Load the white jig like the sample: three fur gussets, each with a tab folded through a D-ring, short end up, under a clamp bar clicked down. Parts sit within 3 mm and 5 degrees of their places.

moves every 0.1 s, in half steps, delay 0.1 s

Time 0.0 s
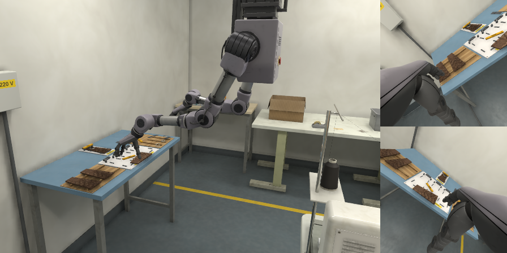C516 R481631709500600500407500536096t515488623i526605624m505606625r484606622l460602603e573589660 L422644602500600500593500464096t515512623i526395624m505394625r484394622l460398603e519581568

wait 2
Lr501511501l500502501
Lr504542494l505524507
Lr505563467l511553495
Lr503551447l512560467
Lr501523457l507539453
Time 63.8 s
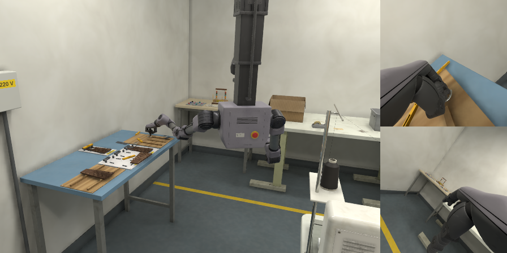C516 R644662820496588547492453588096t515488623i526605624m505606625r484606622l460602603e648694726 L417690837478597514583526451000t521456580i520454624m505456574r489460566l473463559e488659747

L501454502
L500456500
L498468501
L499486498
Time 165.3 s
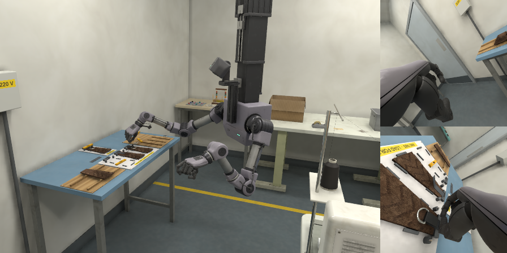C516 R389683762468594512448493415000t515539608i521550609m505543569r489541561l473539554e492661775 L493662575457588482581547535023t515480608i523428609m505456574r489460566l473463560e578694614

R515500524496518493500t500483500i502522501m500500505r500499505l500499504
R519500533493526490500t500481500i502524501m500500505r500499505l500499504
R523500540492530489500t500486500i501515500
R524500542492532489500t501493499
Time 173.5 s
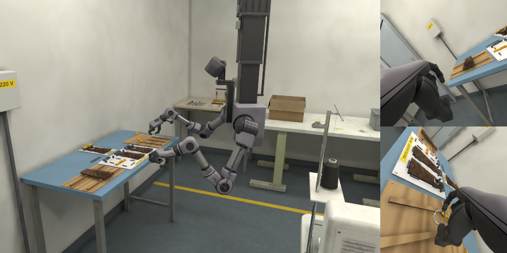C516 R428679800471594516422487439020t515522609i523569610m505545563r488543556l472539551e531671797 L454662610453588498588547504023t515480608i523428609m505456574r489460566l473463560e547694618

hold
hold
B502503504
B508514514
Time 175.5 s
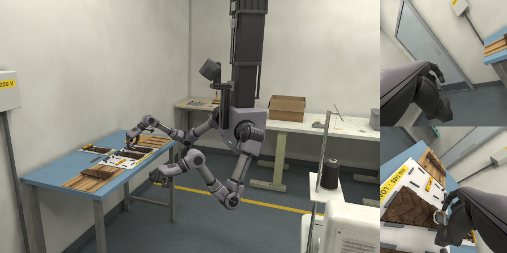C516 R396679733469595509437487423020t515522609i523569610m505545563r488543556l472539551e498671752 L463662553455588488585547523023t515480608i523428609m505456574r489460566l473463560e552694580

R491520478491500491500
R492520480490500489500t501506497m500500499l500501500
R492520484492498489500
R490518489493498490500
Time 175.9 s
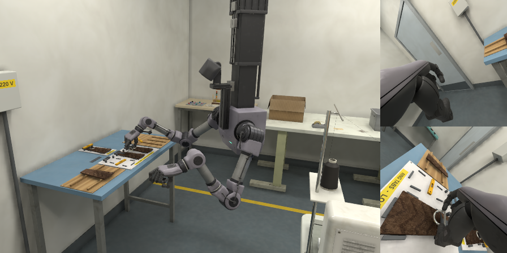C516 R395684728476597503436486424020t515522608i523569610m505545563r488543556l472540551e495671747 L462662553455588488585547523023t515480608i523428609m505456574r489460566l473463560e552694580

R485516497495500491500
R484512504496500493500
R487508505497500495500
R489508506499500494500
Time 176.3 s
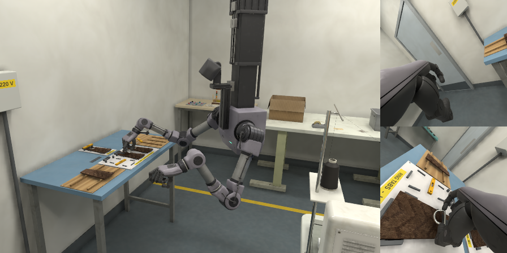C516 R392687728482598499436487424020t516523608i523569610m505545562r488543556l472540551e490669744 L462662553455588488585547523023t515480608i523428609m505456574r489460566l473463560e552694580

R493506504498500492500
R492506502496500493500
R492504502496502493500
R493504504498502492500
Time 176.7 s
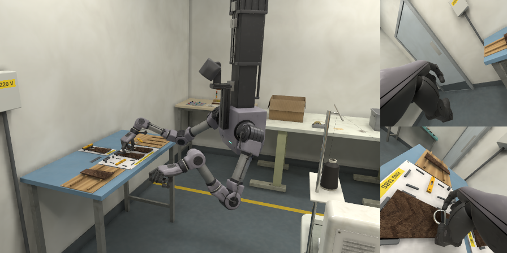C516 R390689728488599497435489425020t516523608i523569610m505545562r488543556l472540551e487666742 L462662553455588488585547523023t515480608i523428609m505456574r489460566l473463560e552694580

R493504504499500494500
R493506504499500494500
R492504502496500493500
R492504502496500493500
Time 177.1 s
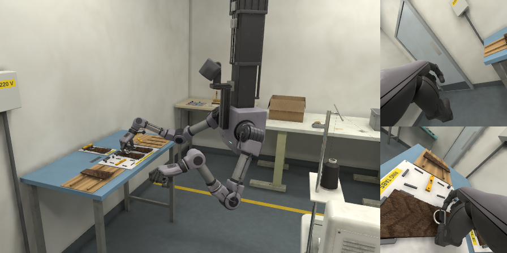C516 R389690729493600495434492425020t516523608i523569610m505545562r488543556l472540551e484663740 L462662553455588488585547523023t515480608i523428609m505456574r489460566l473463560e552694580

R492504502499500494500
R495506503499500494500
R495506503497500495500
R495504503497500495500
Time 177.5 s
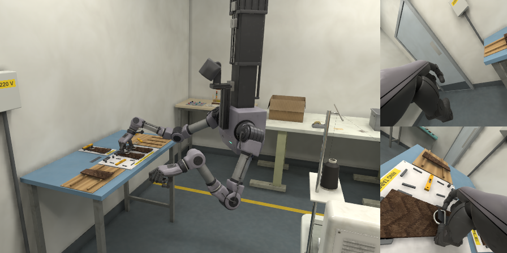C516 R388691729498600493434494425020t516523608i523569610m505545562r488543556l472540551e480659737 L462662553455588488585547523023t515480608i523428609m505456574r489460566l473463560e552694580

R493504504499500494500
R492504502499500494500
R490504503498500496500t501505499
R490504503498500496500
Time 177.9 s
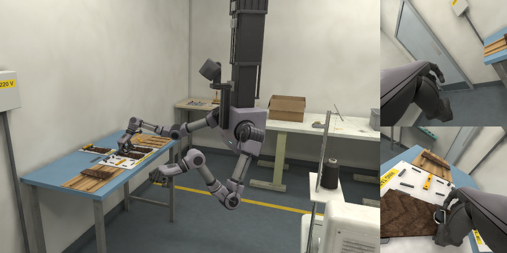C516 R386692730503600491434495425020t516523608i523569610m505545562r488543556l472540551e477654735 L462662553455588488585547523023t515480608i523428609m505456574r489460566l473463560e552694580

R489504506
R490504503499500498500
R494502501
hold
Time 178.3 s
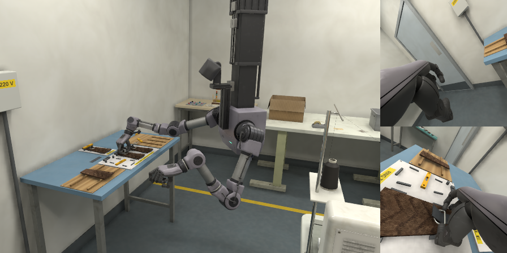C516 R385693731505599490434496425020t516522608i523569610m505545562r488543556l472540551e474647733 L462662553455588488585547523023t515480608i523428609m505456574r489460566l473463560e552694580

hold
R501500502500498500500
hold
R501500502500498500500
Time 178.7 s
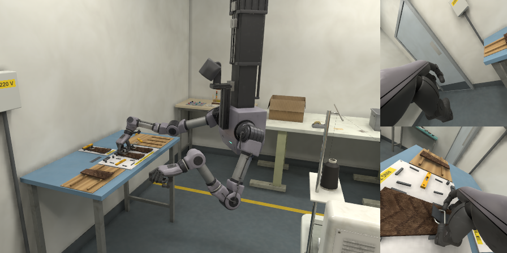C516 R384693731505599490434496425020t516522608i523569610m505545562r488543556l472540551e473646733 L462662553455588488585547523023t515480608i523428609m505456574r489460566l473463560e552694580

hold
R500500500500498500500
R498500501500496500500
hold
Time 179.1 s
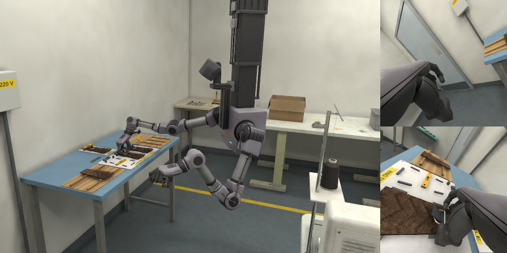C516 R385693731505599490436496424020t516522608i523569610m505545562r488543556l472540551e472645733 L463662553455588488585547523023t515480608i523428609m505456574r489460566l473463560e552694580

R501500502500498500500
hold
hold
hold
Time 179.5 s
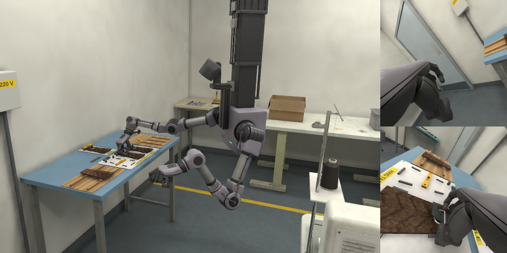C516 R385693731505599490437496423020t516522608i523569610m505545562r488543556l472540551e472642733 L462662553455588488585547523023t515480608i523428609m505456574r489460566l473463560e552694580

Rt501504499i500496498
Rt500501500i500498500
Rt500499500i500501500
hold
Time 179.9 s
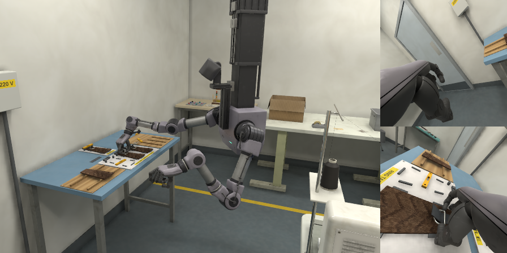C516 R385693731505599490437496423020t516522609i523569610m505545562r488543556l472540551e472642733 L462662553455588488585547523023t515480608i523428609m505456574r489460566l473463560e552694580

Rt500499500i500502500
Rt500497500i500504500m500499503r500499503l500499502
Rt500494500i501507500m500498507r500499505l500499504
Rt500495500i501505499m500498507r500499505l500499504
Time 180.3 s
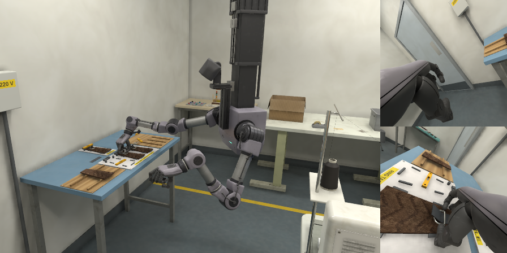C516 R385693731505599490437496423024t516520608i523572610m505545564r488542558l472540552e472642733 L462662553455588488585547523023t515480608i523428609m505456574r489460566l473463560e552694580

Rm500499507r500499505l500499505
Rm500500505r500499505
R500498500r500499504l500499503
R500490500m500501502l500499502
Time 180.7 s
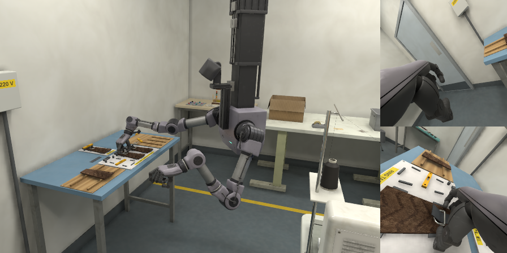C516 R385693731505599490437496423029t516516608i524576609m505543573r489541565l473539558e472642733 L462662553455588488585547523023t515480608i523428609m505456574r489460566l473463560e552694580

R504480498
R519476492t500501500m500500501
R536478486503498501500
R536486486506496508500
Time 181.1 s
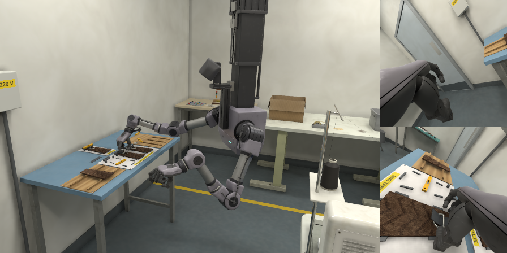C516 R387689730505599491437496423029t516516608i524576609m505544574r489540566l473538559e474648734 L462662553454588488585547523023t515480608i523428609m505456574r489460566l473463560e552694580

R524496490507496514500
R515500494508496516500
R511502494511494517500
R511502494511494517500
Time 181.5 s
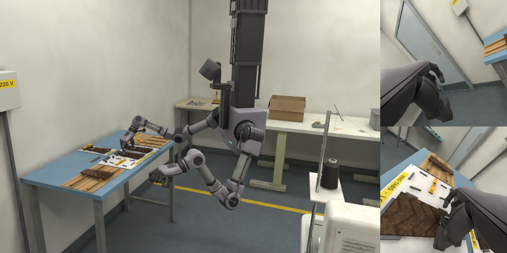C516 R392687728494600498440495420028t516516608i524576609m505543574r489540566l473538559e483661739 L462662553455588488585547523023t515480608i523428609m505456574r489460566l473463560e552694580

R511504494509494518500
R509504495509494518500
R509504495509494518500
R509504495509496518500
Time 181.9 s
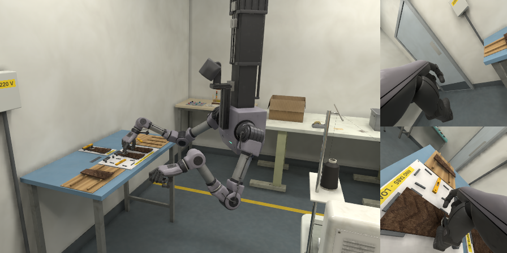C516 R393688727481598505444493417028t516517608i524576609m505543574r489540566l473538559e489668741 L462662553455588488585547523023t515480608i523428609m505456574r489460566l473463560e552694580

R510504497509496518500
R508502498507496514500
R505502497506496511500
hold
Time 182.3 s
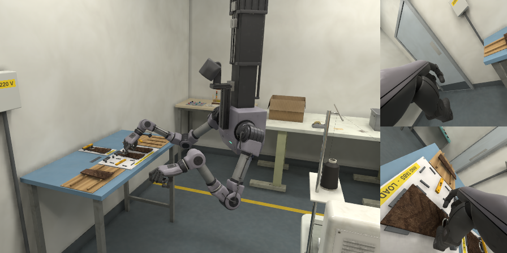C516 R395688727469595510448492415028t516517608i524576609m505543574r489540566l473538559e494673744 L463662553455588488585547523023t515480608i523428609m505456574r489460566l473463560e552694580

hold
Rt500503500i500499500
Rt500506500i500496500
Rt500506500i500495500
Ri500495500
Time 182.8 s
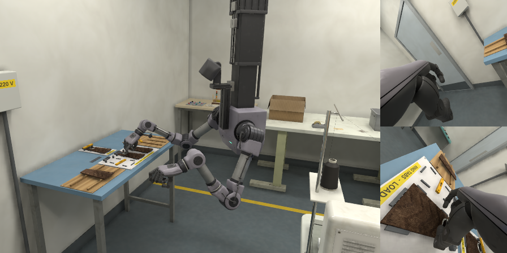C516 R395688727468594511448492415027t516518608i524576609m505543574r489540566l473538559e495674744 L462662553455588488585547523023t515480608i523428609m505456574r489460566l473463560e552694580

Rt500502500i500495500
Rt500502500i500495500
Ri500495500
Rt500502500i500495500
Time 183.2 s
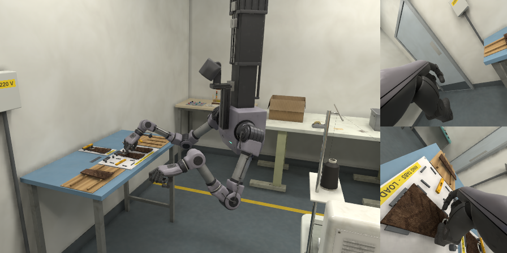C516 R395689727468594511448492415018t516523609i523569609m505543574r489540566l473538559e495674744 L462662553455588488585547523023t515480608i523428609m505456574r489460566l473463560e552694580

Rt500502500i500495500
Rt500503500i500495500
Rt500503500i500495500
Rt500503500i500495500
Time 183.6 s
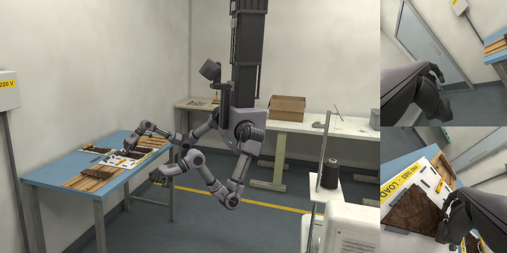C516 R395689727468594511448492415012t516526609i522562609m505543574r489540566l473538559e495674744 L462662553455588488585547523023t515480608i523428609m505456574r489460566l473463560e552694580

Rt500504500i500495500
Rt500504500i500495500
Rt500504500i500495500
Rt500504500i500495500
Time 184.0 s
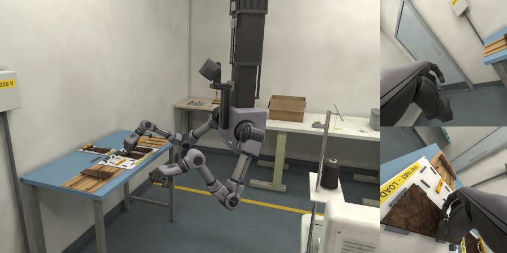C516 R395689727468594511448492415005t516530609i522557610m505543574r489540566l473538559e495674744 L462662553455588488585547523023t515480608i523428609m505456574r489460566l473463560e552694580

Rt500504500i500495500
Rt500505500
Rt500505500
Rt500505500
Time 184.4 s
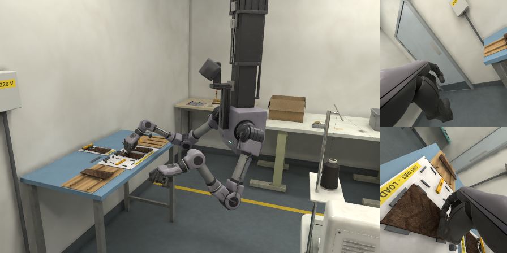C516 R395689727468594511448492415000t516535609i521550610m505543574r489540566l473538559e495674744 L462662553455588488585547523023t515480608i523428609m505456574r489460566l473463560e552694580

Rt499505500
R491500505501500502500t500505499
R480500508t500502498i500497498m500500499
R475494509t501502498m500500497r500500498l500500498
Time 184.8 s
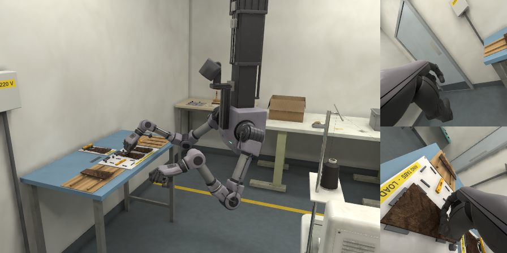C516 R394689727467594511448492415000t515540609i521551610m505543574r489540566l473538559e495673744 L463662553455588488585547523023t515480608i523428609m505456574r489460566l473463560e552694580

R475488509r500500497
R476488510m500500497r500500497l500500497
R474494511m500500497r500500497
R472498510r500501498l500501498
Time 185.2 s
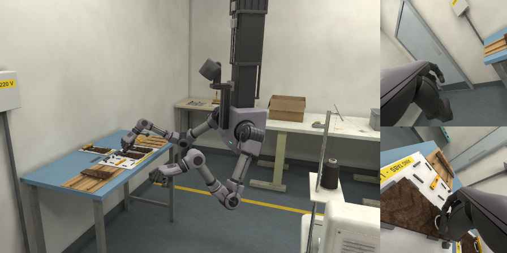C516 R389687729467594511448492415000t516540608i521550609m505543571r489540563l473538557e490670742 L462662553455588488585547523023t515480608i523428609m505456574r489460566l473463560e552694580

R472500510m500500498r500501498
R472504510
R473510509
R475512509
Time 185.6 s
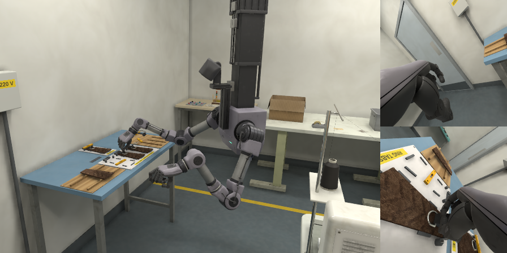C516 R382687732467594511448492415000t516540608i521550609m505544569r488541561l473539555e485665739 L462662553455588488585547523023t515480608i523428609m505456574r489460566l473463560e552694580

R478514509
R485512506
R496508502
R502490499t500502499
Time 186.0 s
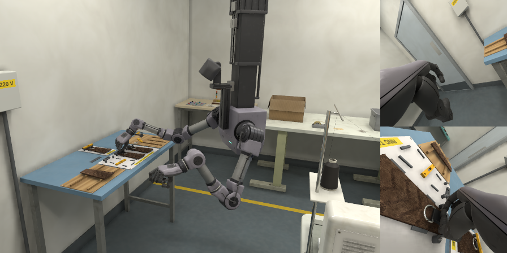C516 R378690733467594511448492415000t516540608i521550609m505543568r488541561l473539555e481661736 L462662553455588488585547523023t515480608i523428609m505456574r489460566l473463560e552694580

R504470500i500498499
R502462499
R502468499
R502480499
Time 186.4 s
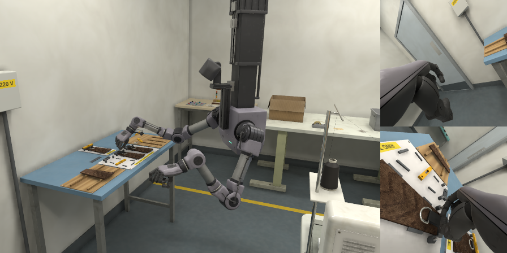C516 R378685733467594511448492415000t515540608i521550609m505543568r488541561l473539555e481660737 L462662553455588488585547523023t515480608i523428609m505456574r489460566l473463560e552694580

R503494501
hold
hold
hold
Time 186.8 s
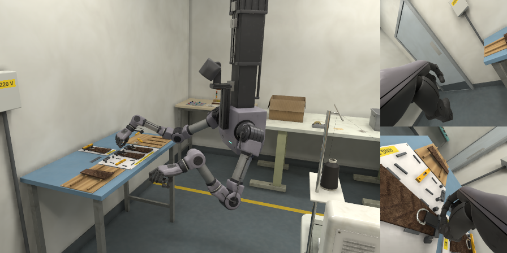C516 R379683733467594511448492415000t515540608i521550609m505543568r488541561l473539555e481660737 L462662553455588488585547523023t515480608i523428609m505456574r489460566l473463560e552694580

Rt500499501i500501502m500500502
Rt500490510i501518514m500497516r500500501
Rt497469517i503539518m500517544r500499502l500500501
Rt500456513i504549511m500550552r500499504l500499502
Rt501462505m500562537r500499505l500499504
Rt502476498
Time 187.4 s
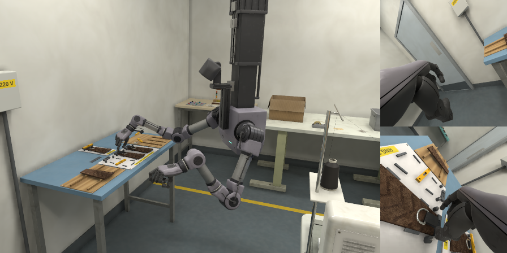C516 R379683733467594511448492415046t513512625i524587628m505558612r489540563l473538556e481660737 L462662553455588488585547523023t515480608i523428609m505456574r489460566l473463560e552694580

Ri501507498m500521501
Rm500508500
Rt500504501i500499500m500499500
R505500513499504498500t500508501i499495501m500493500
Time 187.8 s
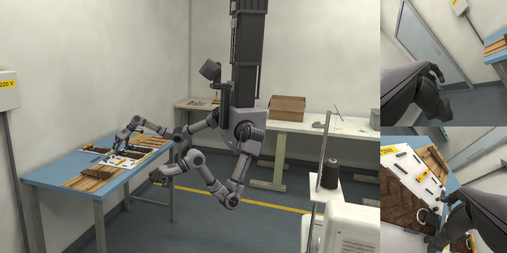C516 R379683733467594511448492415096t515489623i526605625m505605625r489540566l473538559e481660737 L462662553455588488585547523023t515480608i523428609m505456574r489460566l473463560e552694580

R513498534500508496500t500511501i499492501m500489500
R523498558498514492500t500511500i499493499m500489500
R531498576495520491500t500511500i500496498m500489500
R536496590494524489500t500511500m500489500
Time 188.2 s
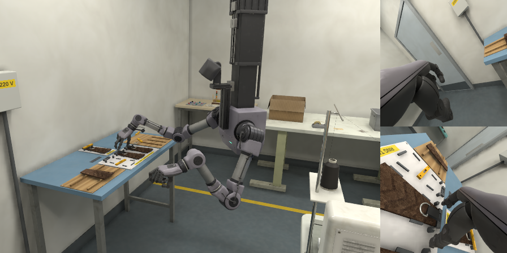C516 R382682740471595512443493418080t515500625i525594628m505595625r489540566l473538559e483660742 L462662553455588488585547523023t515480608i523428609m505456574r489460566l473463560e552694580

R540496599494526488500t500511500i500497499m500489500
R542496602492526489500t500511500i499493500m500489500
R541496600493526490500t500511500i499490500m500489500
R539496601493526490500t500510500i499489500m500489500
